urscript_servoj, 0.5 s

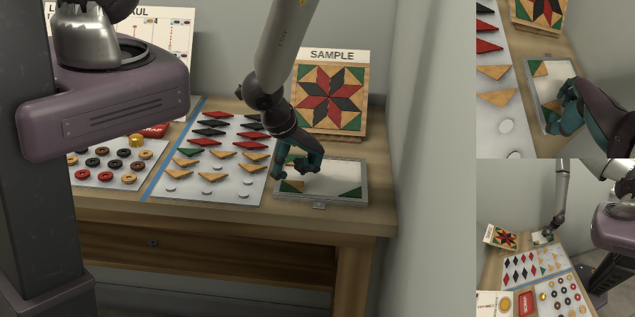R joints 27 72 21 118 16 -41 -33, 441 -19 21, -10 2 -99, 98 -14 -10, 21, tips 17 22 106, 17 72 107, 6 43 74, -10 41 66, -22 39 59. Torso joints 900. Base. Camera -315 -735 608, 57 68 -46, 76 -65 0
servoj([0.4633, 1.2634, 0.3598, 2.0567, 0.2848, -0.7195, -0.5690])
rq_move(200)
set_thumb([0.017, 0.022, 0.106])
set_index([0.017, 0.072, 0.107])
set_middle([0.006, 0.043, 0.074])
set_ring([-0.010, 0.041, 0.066])
set_little([-0.022, 0.039, 0.059])
set_torso([0.900])
set_base([0.000, 0.000, 0.0000])

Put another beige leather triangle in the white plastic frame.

servoj([0.3782, 1.3349, 0.3684, 2.2407, -0.0173, -0.8867, -0.6933])
rq_move(199)
set_index([0.016, 0.072, 0.107])
set_ring([-0.010, 0.041, 0.065])
set_little([-0.021, 0.039, 0.059])
set_base([0.000, 0.000, 0.0001])
